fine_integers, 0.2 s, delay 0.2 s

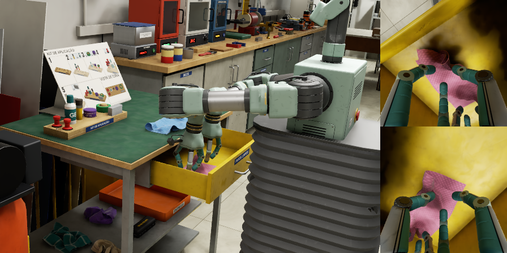R 460 -79 720, 8 0 -100, -100 1 -8, 40, tips 0 -28 146, 24 14 147, -24 14 146. L 464 70 719, 8 0 -100, 100 -1 8, 39, tips 0 28 146, 23 -13 146, -23 -13 146. Base. Camera -232 1458 1382, 43 -85 -31, -88 -47 6
46021,-7854,71976,-21733,21883,-950,3978,0,-2785,14646,2397,1390,14668,-2444,1388,14634,46390,6973,71876,21883,21728,942,3855,0,2800,14636,2340,-1340,14627,-2326,-1344,14619,0,0,0

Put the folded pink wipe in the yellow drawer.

44699,-7791,72898,-21863,22010,-660,3999,0,-2793,14704,2423,1417,14678,-2464,1351,14656,45231,6989,72908,22029,21849,627,3955,0,2821,14631,2407,-1364,14625,-2394,-1368,14618,1,-1,-3
